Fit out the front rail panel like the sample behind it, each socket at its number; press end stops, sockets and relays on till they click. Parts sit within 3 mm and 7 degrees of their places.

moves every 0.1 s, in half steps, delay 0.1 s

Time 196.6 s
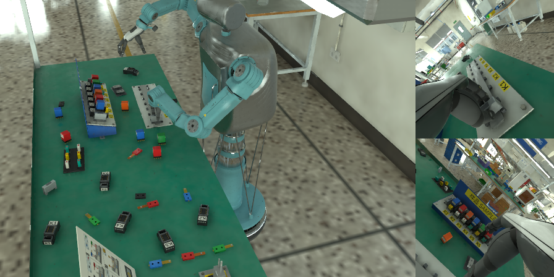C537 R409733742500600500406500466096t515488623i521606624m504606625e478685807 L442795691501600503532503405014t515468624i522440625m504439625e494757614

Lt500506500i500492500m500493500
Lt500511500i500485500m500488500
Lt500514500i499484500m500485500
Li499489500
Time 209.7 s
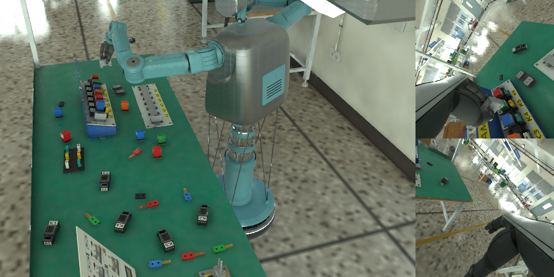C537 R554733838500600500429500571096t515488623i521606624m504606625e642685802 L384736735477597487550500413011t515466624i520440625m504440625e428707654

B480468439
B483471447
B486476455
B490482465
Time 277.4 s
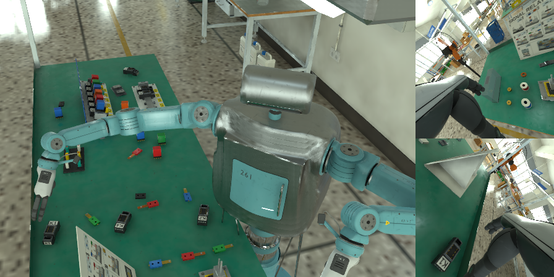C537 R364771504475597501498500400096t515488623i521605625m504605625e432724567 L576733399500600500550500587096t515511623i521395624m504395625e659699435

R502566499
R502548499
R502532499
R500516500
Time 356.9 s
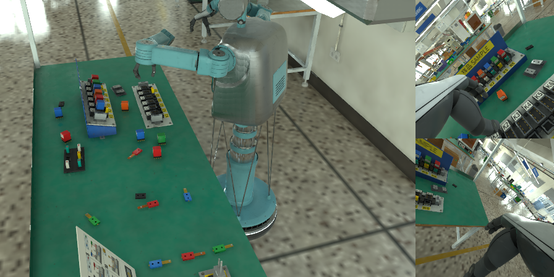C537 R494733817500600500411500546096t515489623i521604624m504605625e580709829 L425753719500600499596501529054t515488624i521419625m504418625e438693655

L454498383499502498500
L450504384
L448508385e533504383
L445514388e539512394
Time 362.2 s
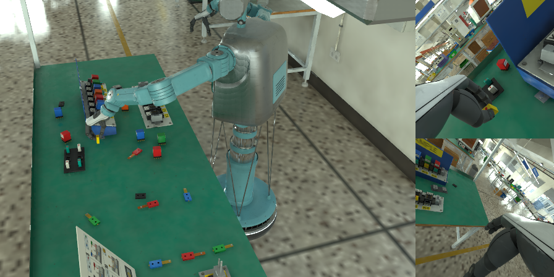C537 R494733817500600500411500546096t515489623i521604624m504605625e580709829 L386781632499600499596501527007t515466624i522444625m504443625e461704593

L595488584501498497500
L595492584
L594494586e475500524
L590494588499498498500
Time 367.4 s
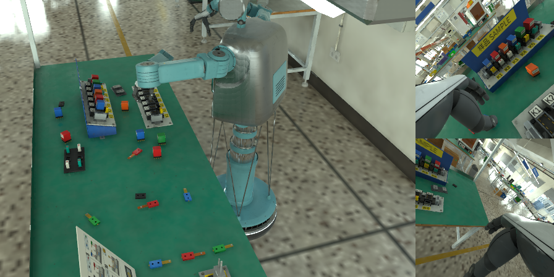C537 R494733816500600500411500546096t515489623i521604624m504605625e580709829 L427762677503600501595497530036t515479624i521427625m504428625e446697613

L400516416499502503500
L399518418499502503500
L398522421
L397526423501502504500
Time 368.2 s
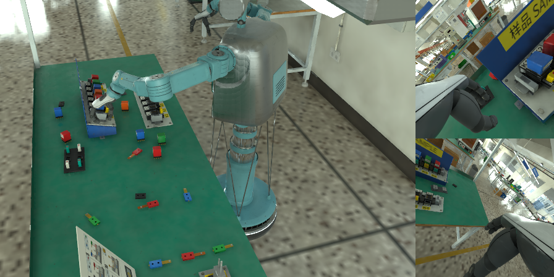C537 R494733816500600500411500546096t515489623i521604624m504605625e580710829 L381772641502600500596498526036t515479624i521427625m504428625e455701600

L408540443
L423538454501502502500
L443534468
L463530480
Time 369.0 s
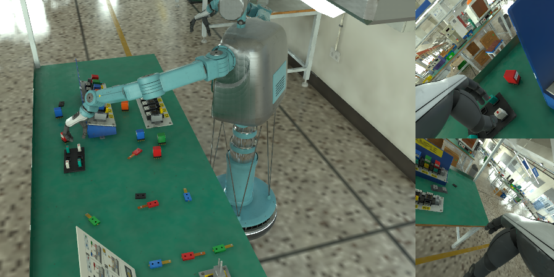C537 R494733817500600500411500546096t515489623i521604624m504605625e580710829 L359783626500600500597500525036t515479624i521427625m504428625e448707611

hold
hold
L501520504502498499500
L500538506
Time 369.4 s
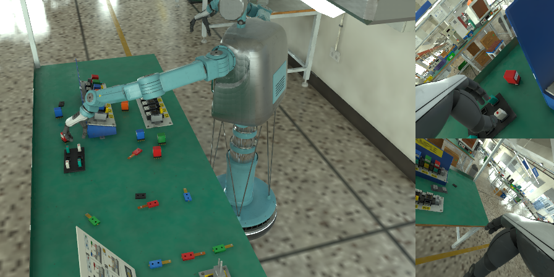C537 R494733817500600500411500546096t515489623i521604624m504605625e580709829 L360784627500600500597500525036t515479624i521427625m504428625e447708611

L500548504500498500500
L498546501500498500500
L500534500
L500518500
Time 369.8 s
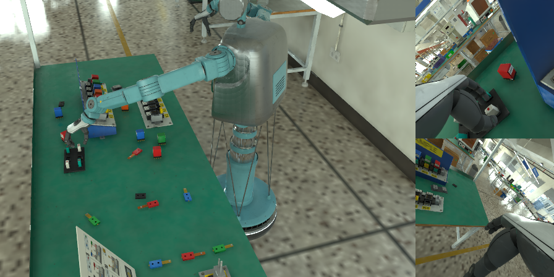C537 R494733817500600500411500546096t515489623i521604624m504605625e580710829 L360793627500600500597500526036t515479624i521427625m504428625e446712615

L500506500
hold
hold
Lt500496501i500506500m500505500
L499500498498500501500t500490501i500511500m500511500
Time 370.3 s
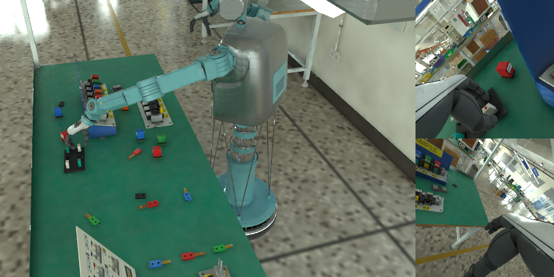C537 R494733817500600500411500546096t515489623i521604624m504605625e580710829 L360794627500600501597500526036t515479624i521427625m504428625e446713615

L499502498t500489500i500512500m500511500
Lt500488500i500511500m500511500e496494506
Lt500496500i500506500m500505500
Lt500497500i500504500m500504500
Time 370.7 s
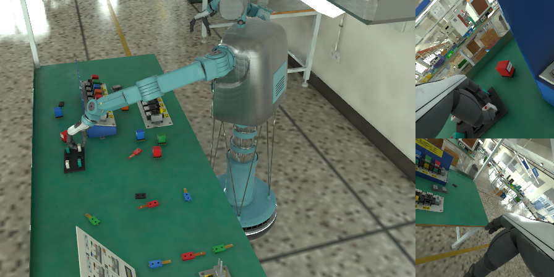C537 R494733817500600500411500546096t515489623i521604624m504605625e580709829 L359794627500600500596500526010t516467625i521441626m504441625e445712616

Lt500499499i500503499m500500499
Lt500493497i499505498m500502499
Lt501488496i499507497m500503498
Lt501487496i499507497
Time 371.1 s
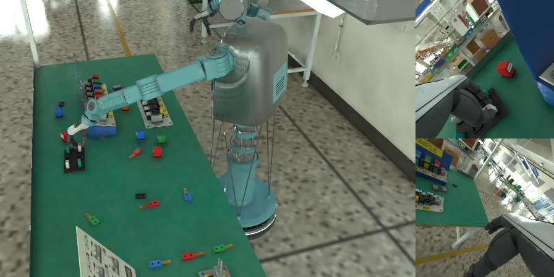C537 R494733817500600500411500546096t515489623i521604624m504605625e580709829 L359794627500600500596500526008t515466624i521443625m504442625e445712616

Lm500504499
Li500508498
hold
Li500508497
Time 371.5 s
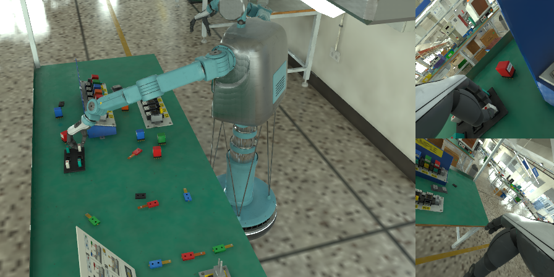C537 R494733817500600500411500546096t515489623i521604624m504605625e580709829 L359794627500600500597500526007t515465624i521443626m504442625e445712616

hold
hold
L503480501
L508458505499498498500
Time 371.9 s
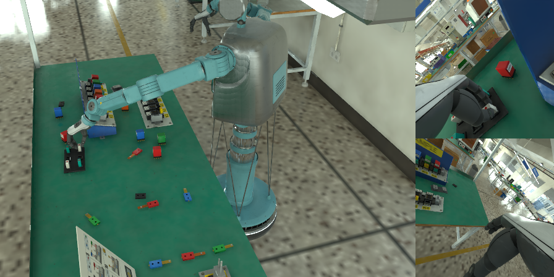C537 R494733817500600500411500546096t515489623i521604624m504605625e580709829 L360793627500600500597500526007t515465624i522443625m504442625e446711615

L536454521
L568462539
L594470552
L607476563502498499500
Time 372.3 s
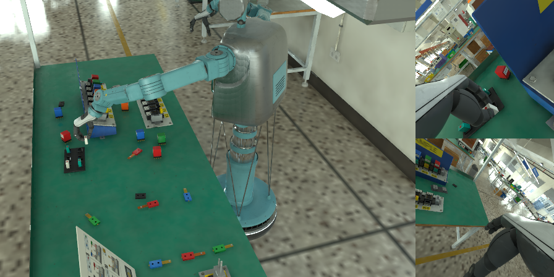C537 R494733817500600500411500546096t515489623i521604624m504605625e580709829 L372785634500600499596500527007t515465624i522443625m504442625e451705605

L609482570
L608484573
L607486575e504492494
L605488576
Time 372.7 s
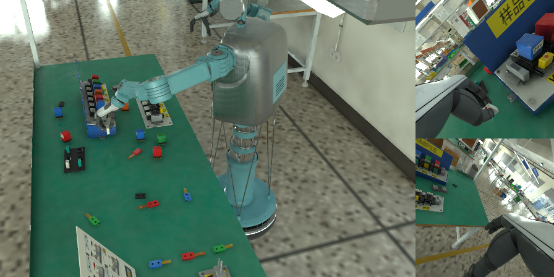C537 R494733817500600500411500546096t515489623i521604624m504605625e580709829 L395781649500600500596500528007t515465624i522443625m504442625e455704599

L603490581499498498500
L602492584
L599494587
L596494590e454508571
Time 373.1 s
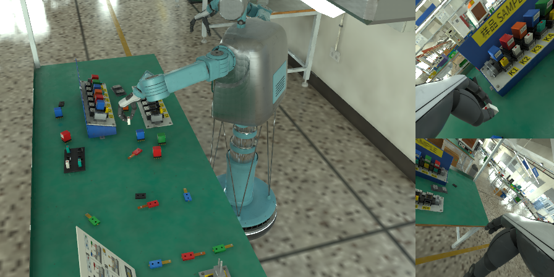C537 R494733816500600500411500546096t515489623i521604624m504605625e580710829 L416778666499600500596501529007t515465624i522443625m504442625e450705606

L591496596499498498500e447508592
L586496600e448512611
L580496605
L570498608
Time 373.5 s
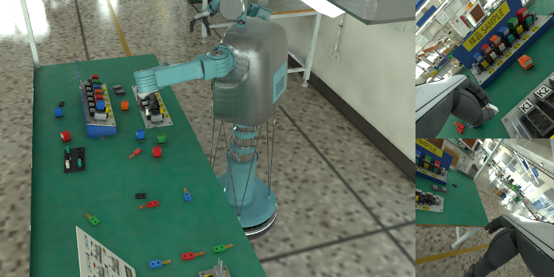C537 R494733817500600500411500546096t515489623i521604624m504605625e580709829 L435777687500600500595500530007t515465624i522443625m504442625e440708628

L556500616501498497500e481524637
L544502622e492506644
L519504625e504496637
L497510623500500500500e514498618
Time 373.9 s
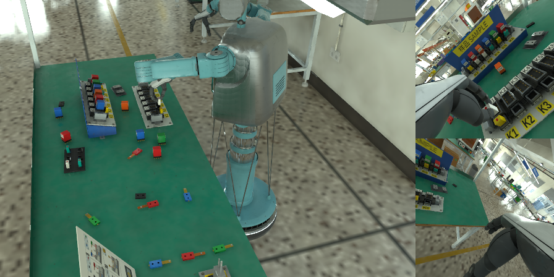C537 R494733817500600500411500546096t515489623i521604624m504605625e580710829 L444778713500600500595500531007t515465624i522443625m504442625e438710657

L475516603e518504587
L463522578
L467526544
L479528518
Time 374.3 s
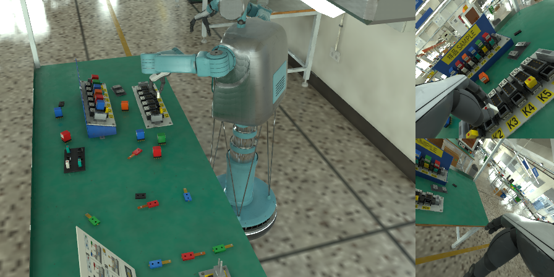C537 R494733817500600500411500546096t515489623i521604624m504605625e580709829 L438782730501600499595499531007t515465624i522443625m504442625e442712672

L491520503
Lt502489497m500505498
hold
hold
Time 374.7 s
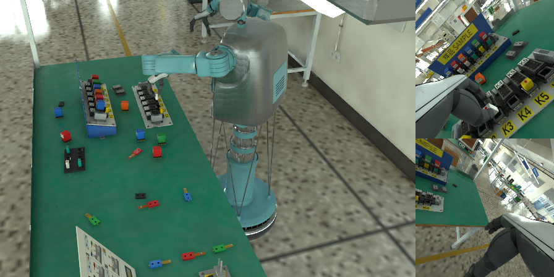C537 R494733817500600500411500546096t515489623i521604624m504605625e580709829 L437785730501600500595499531007t516465624i522443625m504442625e442714672

L500504500498498501500
L500506500496494501500
L502508499494494500500
L502508499494496500500
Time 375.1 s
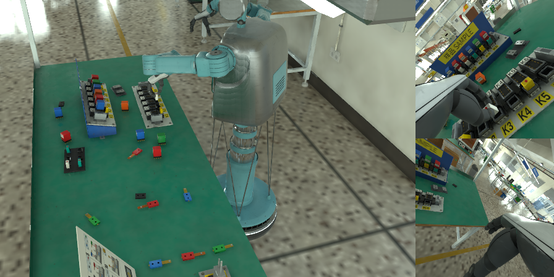C537 R494733817500600500411500546096t515489623i521604624m504605625e580709829 L437785730500600498594501533007t516465624i522443625m504443625e442714673

L502514499
L500520500498498501500
L500520500
L500516500
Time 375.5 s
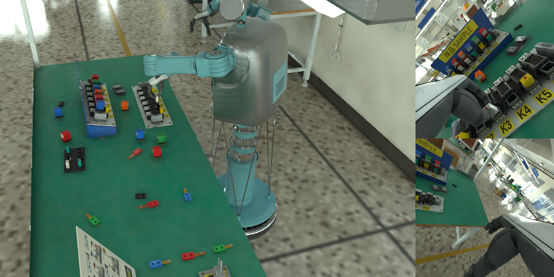C537 R494733817500600500411500546096t515489623i521604624m504605625e580709829 L437789730500600495594502535007t516465624i522443625m504443625e444717675

L500512500
L500514500
L500508500
hold
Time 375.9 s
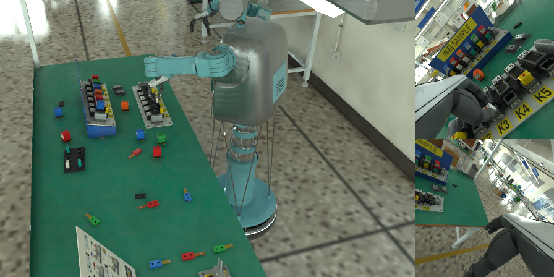C537 R494733817500600500411500546096t515489623i521604624m504605625e580709829 L437791730500600495594502535007t516465624i522443625m504443625e444718675

hold
Lt500494498i499504499m500502499
Lt500501500i500501500m500501500
L501500502i500499500m500499500
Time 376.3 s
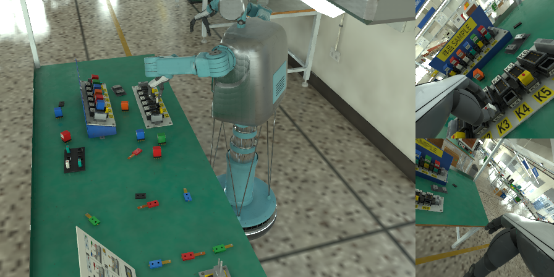C537 R494733817500600500411500546096t515489623i521604624m504605625e580709829 L437791730500600495594502535008t516466624i521443625m504442625e444718675

Lt500502500i500498500m500498500
L500500500t500502500i500497500m500497500
Lt500502500i500497500m500497500
Lt500508500i500491500m500491500
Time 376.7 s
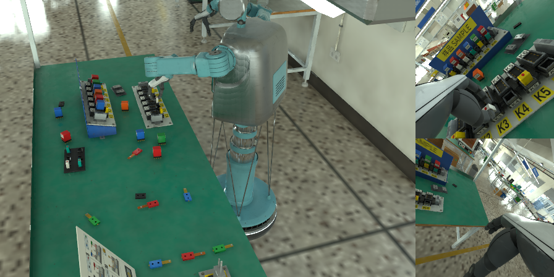C537 R494733817500600500411500546096t515489623i521604624m504605625e580709829 L437791730500600495594502535014t515469624i522440625m504440625e444718675

L500498500t500510500i500488500m500488500
L500478500
L502458495e491470493
L506452466500502500500
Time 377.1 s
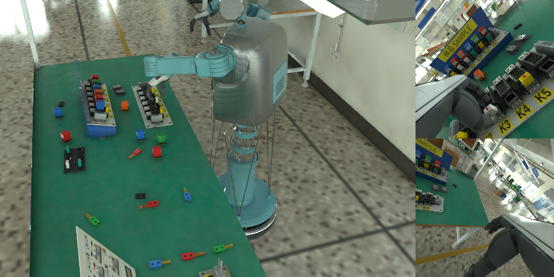C537 R494733817500600500411500546096t515489623i521604624m504605625e580709829 L437787730500600495594502535034t515478624i522429625m504428625e443715675

L509458428
L499470396499502498500
L484484378499502498500e477478381
L469494371500502500500e486476366
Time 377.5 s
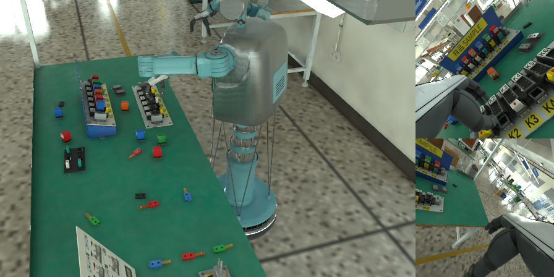C537 R494733817500600500411500546096t515489623i521604624m504605625e580709829 L437780710500600496594501533035t515479624i522428625m504428625e438710656

L459500372500502500500e499476361
L449502376500502500500e514476367
L443502381500502500500e528480364
L435502383502502499500e542482371
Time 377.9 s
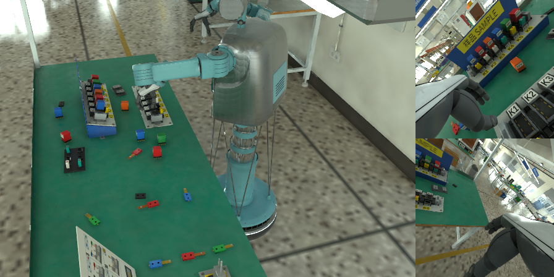C537 R494733817500600500411500546096t515489623i521604624m504605625e580709829 L427780684500600497595501531036t515479624i522428625m504428625e440705627

L431504385500502500500e550484381
L428504386500502500500e556488394
L425504389500504500500e558494410
L421504391e554492427
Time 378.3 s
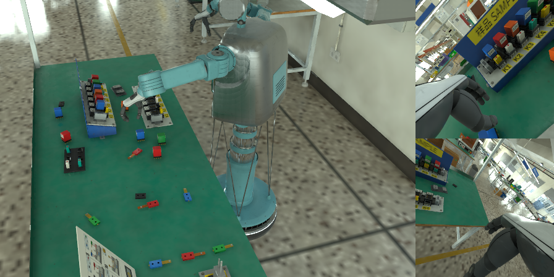C537 R494733817500600500411500546096t515489623i521604624m504605625e580709829 L411781660501600497596500529036t515479624i522428625m504428625e452703604

L421504391503502501500
L420504393503502501500
L418504394501504502500
L418504396
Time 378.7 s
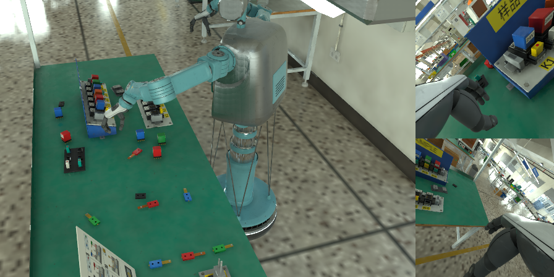C537 R494733816500600500411500546096t515489623i521604624m504605625e580710830 L394782637501600498596500527036t515479624i522428625m504428625e461702594

L417502397503502501500
L417502397
L418504396500502500500e481496518
L429502407
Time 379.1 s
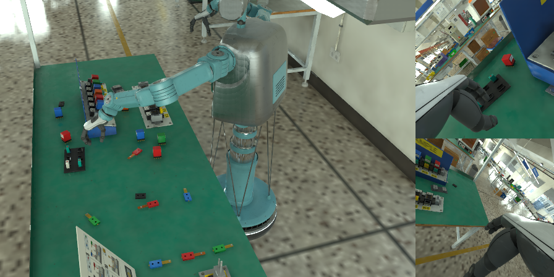C537 R494733816500600500411500546096t515489623i521604624m504605625e580710829 L377783615501600500597499526036t515479624i522428625m504428625e460703594

L441498422501502502500
L459500441501502502500
L470500460
L485502478
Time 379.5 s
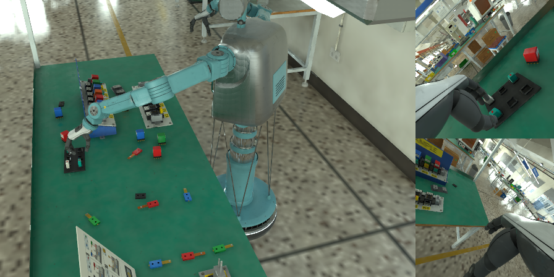C537 R494733816500600500411500546096t515489623i521604624m504605625e580709829 L367783601500600500597499524036t515479624i522428625m504428625e456704599

L493500494
L500500500
hold
hold
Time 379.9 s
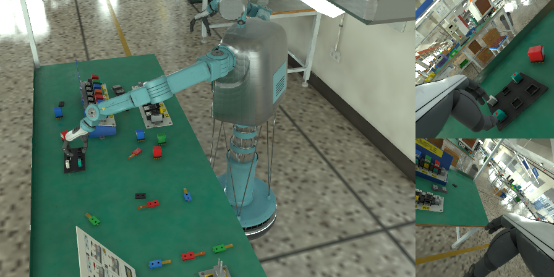C537 R494733817500600500411500546096t515489623i521604624m504605625e580709829 L366783601500600500597500524036t515479624i522428625m504428625e456704599

hold
L500520500
L501538497
L499548498
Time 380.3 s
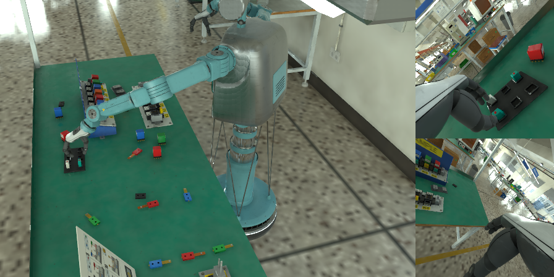C537 R494733817500600500411500546096t515489623i521604624m504605625e580709829 L367787600500600500597500524036t515479624i522428625m504428625e455706600

L500546500
L500532500
L500516500
hold
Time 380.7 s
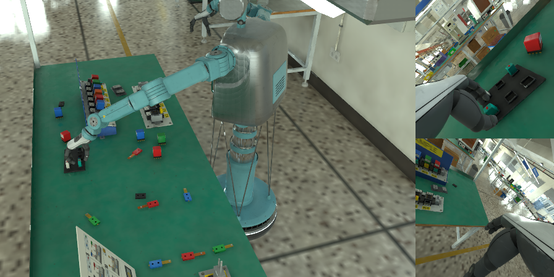C537 R494733817500600500411500546096t515489623i521604624m504605625e580709829 L366794600500600500597500524036t515479624i522428625m504428625e453709603

L500502500
hold
hold
hold
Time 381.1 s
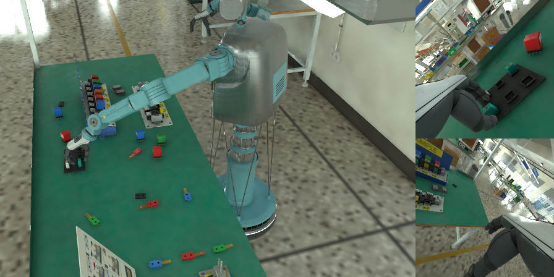C537 R494733817500600500411500546096t515489623i521604624m504605625e580709829 L366794600500600500597500524036t515479624i522428625m504428625e453709603

Lt500494500i500505500m500505500
L501500502t500489500i500511500m500511500
Lt500488500i500512500m500512500
L500502500t500489500i500511500m500511500
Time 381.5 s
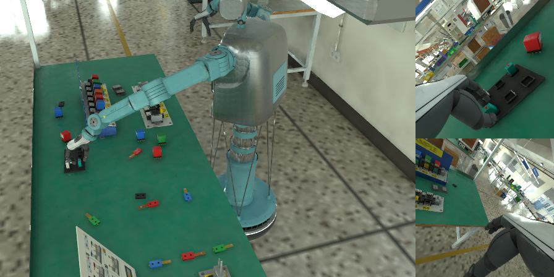C537 R494733817500600500411500546096t515489623i521604624m504605625e580709829 L367794601500600500597500525018t515470624i522437626m504436625e453709603

Lt500497499i499502499m500501499
Lt500501500i499502500m500502500
L500500500502498499500t500499499i499502499
Lt500493499i500506499m500504500
